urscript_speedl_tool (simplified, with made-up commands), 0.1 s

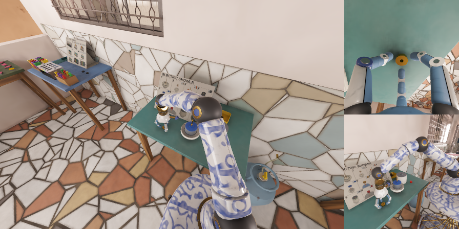R -57 685 490, 0 100 -1, -64 0 -77, 44, tips 0 -30 147, 26 15 146, -26 15 146. Base. Camera 1528, 0 75 66, 100 0 0

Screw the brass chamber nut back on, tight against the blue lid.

speedl(in_tool([-0.001, -0.001, 0.010, 0.00, 0.00, 0.00]), a=5)
rq_move(175)
set_thumb([0.000, 0.000, 0.000])
set_index([0.000, 0.000, 0.000])
set_middle([0.000, 0.000, 0.000])
set_base([0.000, 0.000, 0.00])
